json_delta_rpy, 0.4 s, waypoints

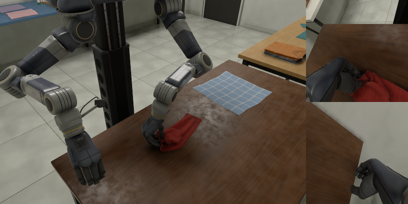R 465 -382 252, 0 0 -100, 100 0 0, 28, tips 15 25 124, 21 69 125, 4 68 125, -12 69 122, -28 71 109. L 389 -82 149, 20 34 -92, 47 79 39, 2, tips 15 -33 125, 22 -51 126, 3 -51 126, -13 -49 122, -28 -50 109. Base. Camera 927 -499 835, -65 47 -59, 60 80 -1

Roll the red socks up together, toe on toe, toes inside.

{"right": {"position": {"x": 0.0, "y": 0.0, "z": 0.1}, "grip": 0.30, "thumb": {"thumb_x": 0.0, "thumb_y": 0.1, "thumb_z": 0.0}, "index": {"index_x": 0.0, "index_y": 0.1, "index_z": 0.0}, "middle": {"middle_x": 0.1, "middle_y": -0.2, "middle_z": -0.3}, "ring": {"ring_x": 0.0, "ring_y": 0.1, "ring_z": 0.0}, "little": {"little_x": -0.6, "little_y": -0.4, "little_z": -0.1}}, "left": {"position": {"x": -0.8, "y": 20.6, "z": 47.0}, "rotation": {"roll": -11.4, "pitch": 2.4, "yaw": 13.3}, "grip": 0.00, "thumb": {"thumb_x": 1.1, "thumb_y": -18.4, "thumb_z": -5.0}, "index": {"index_x": -1.0, "index_y": 8.3, "index_z": -2.8}, "middle": {"middle_x": 1.2, "middle_y": 3.5, "middle_z": -2.2}, "ring": {"ring_x": 0.1, "ring_y": 2.0, "ring_z": -0.1}, "little": {"little_x": 0.1, "little_y": 0.6, "little_z": -0.1}}, "base": {"forward": -0.2, "left": 0.2, "turn_left": 0.0}}
